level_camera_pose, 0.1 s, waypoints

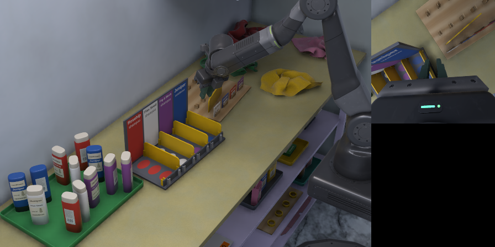R 74 1071 1686, -19 94 29, 85 1 52, 17. Base. Camera 1212, 0 58 82, 100 0 0
R518768672481594529585501552017 B500500500

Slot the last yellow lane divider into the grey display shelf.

R520764679486594532592500538017
